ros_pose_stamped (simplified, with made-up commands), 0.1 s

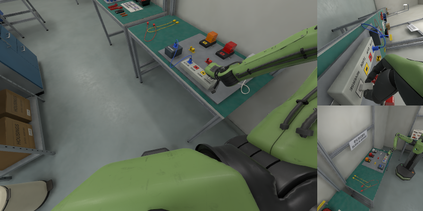R 521 -420 65, 27 -57 -77, 93 36 6, 4, tips 15 34 124, 22 60 126, 7 45 62, -10 43 56. Base. Camera 114 -12 538, 48 -9 -87, -18 -98 0
pose: {position: {x: 0.5206, y: -0.4197, z: 0.0654}, orientation: {x: 0.542, y: 0.770, z: -0.167, w: 0.291}}
gripper: {position: 0.0037}
thumb: {thumb_x: 0.0146, thumb_y: 0.0338, thumb_z: 0.1240}
index: {index_x: 0.0217, index_y: 0.0599, index_z: 0.1263}
middle: {middle_x: 0.0067, middle_y: 0.0451, middle_z: 0.0623}
ring: {ring_x: -0.0099, ring_y: 0.0434, ring_z: 0.0560}
base: {forward: 0.0000, left: 0.0000, turn_left: 0.000}

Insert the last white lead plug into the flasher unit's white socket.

pose: {position: {x: 0.5198, y: -0.4207, z: 0.0621}, orientation: {x: 0.541, y: 0.772, z: -0.169, w: 0.287}}
gripper: {position: 0.0000}
thumb: {thumb_x: 0.0193, thumb_y: 0.0601, thumb_z: 0.1132}
index: {index_x: 0.0215, index_y: 0.0299, index_z: 0.1117}
middle: {middle_x: 0.0067, middle_y: 0.0452, middle_z: 0.0623}
ring: {ring_x: -0.0099, ring_y: 0.0430, ring_z: 0.0560}
